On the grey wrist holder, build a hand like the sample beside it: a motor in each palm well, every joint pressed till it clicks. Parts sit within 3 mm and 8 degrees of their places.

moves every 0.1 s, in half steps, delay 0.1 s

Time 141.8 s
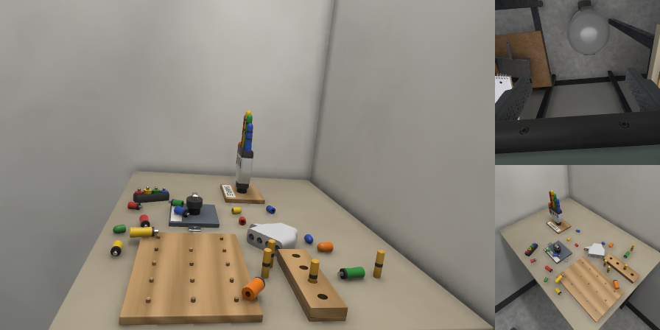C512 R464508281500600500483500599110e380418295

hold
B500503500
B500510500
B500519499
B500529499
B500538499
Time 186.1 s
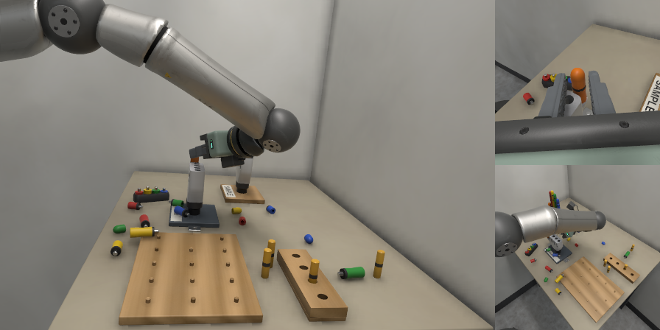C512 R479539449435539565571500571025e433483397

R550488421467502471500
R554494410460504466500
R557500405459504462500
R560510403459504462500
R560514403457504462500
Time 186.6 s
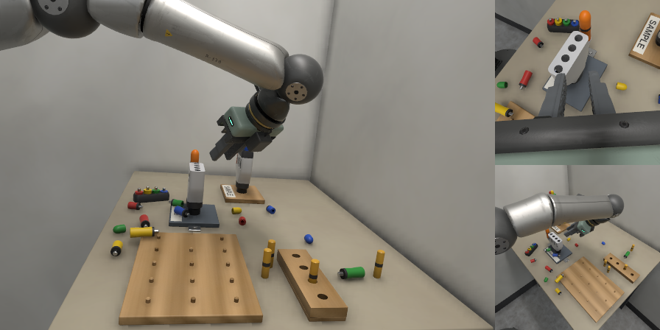C512 R493537425454575548573501568025e431476396

R562526402456504461500
R560534403456504461500
R559540405459504462500
R558542411462502466500
R546540428467502472500
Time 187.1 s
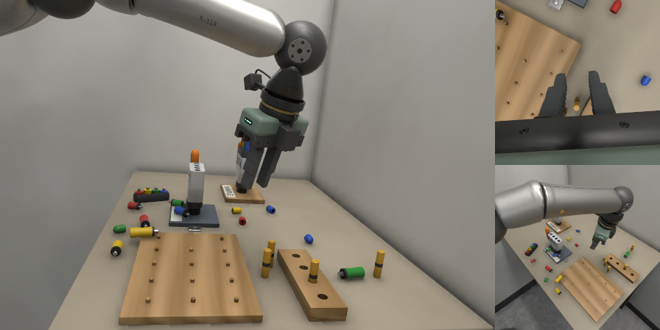C512 R510545399488598514576500565025e429471397

R530536450477502480500
R515528476489500488500
R507520492
R500512500
hold
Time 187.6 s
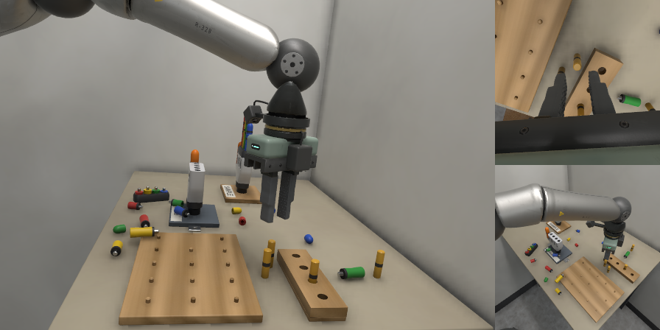C512 R516552389500600500577500564025e429471398

hold
hold
R500516500
R500534502
R500542502
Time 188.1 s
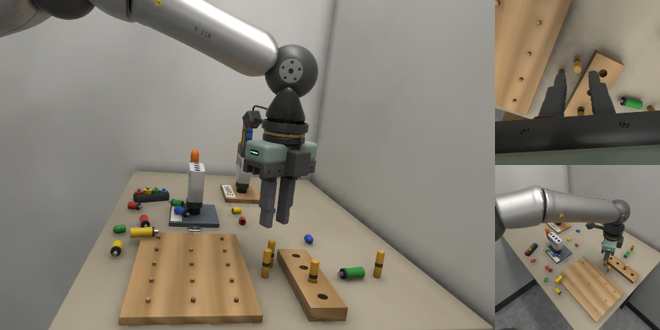C512 R516556389500600500577500564025e430472398

R500540500
R500530500
R498518500
R500506500
R500502500
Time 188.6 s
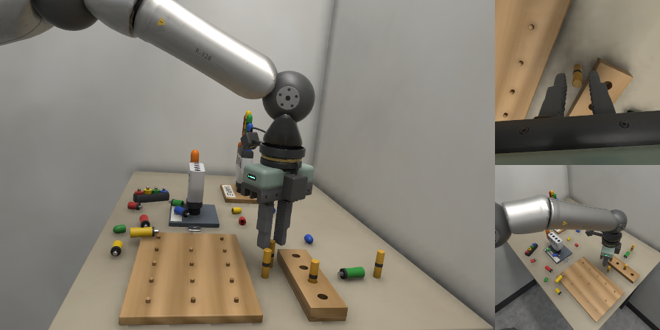C512 R516563390500600500577500564025e431475398

hold
R500498500498502500475
hold
R500500500500500500500
hold
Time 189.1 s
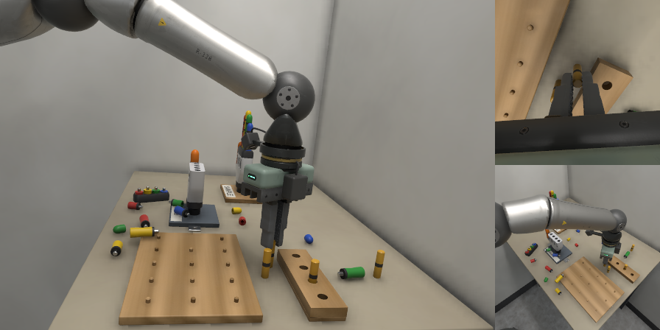C512 R516563390500600500577500563010e431475399

hold
hold
R500490500
R498478502
R493460508
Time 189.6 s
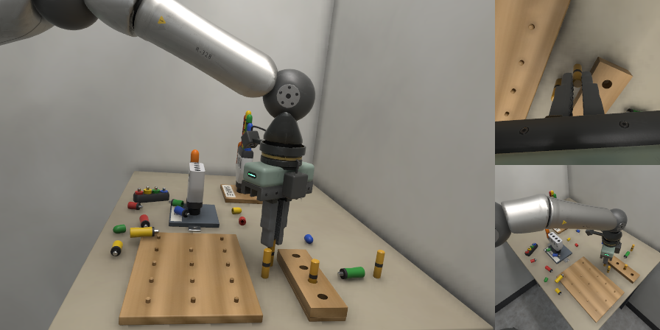C512 R516561390500600500577500563010e431475399

R486450520
R471446543502498502500
R453448566503498503500e464436541
R441446583503496503500
R434446590503494503500
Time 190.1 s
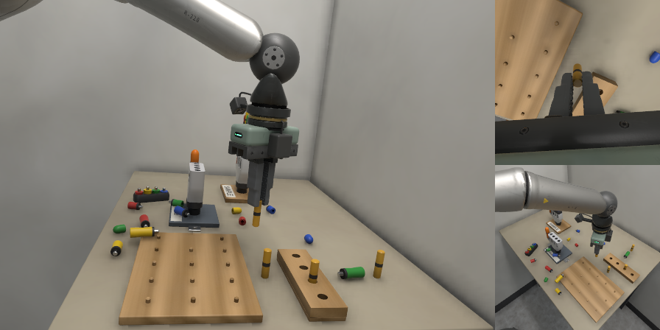C512 R506546404499600502576500565010e421458407

R434448592501490504500
R435452596501488504500
R434458599500486502500
R434462599500484500500
R437470596498482498500
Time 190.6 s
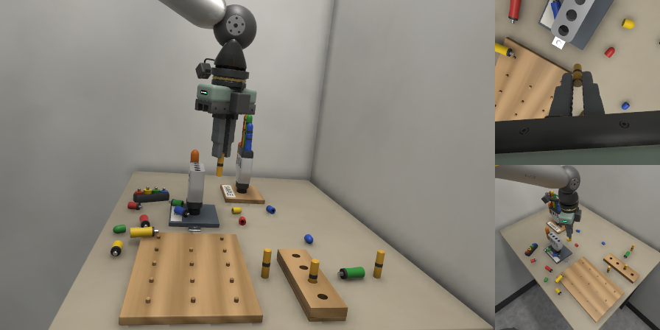C512 R489535428497600502569500573010e408444415

R442478589497480497500
R457492567497484497500
R473506543500490498500
R488516521
R497514507500498500500
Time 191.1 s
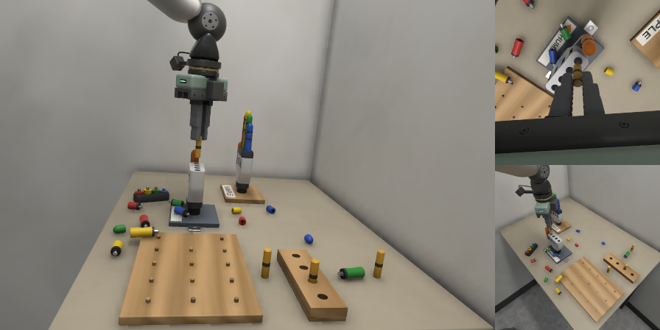C512 R477532446500600500558500581010e398437423

hold
hold
R500500498
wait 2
R500500500
R500504500
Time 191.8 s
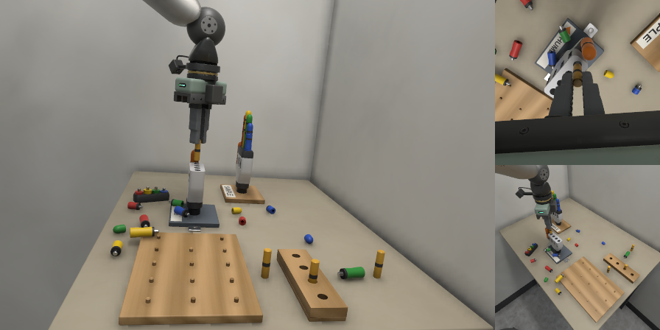C512 R477534446500600500558500582010e398437423

R500510500
R500514500
R500514500
R500520500
R500532500
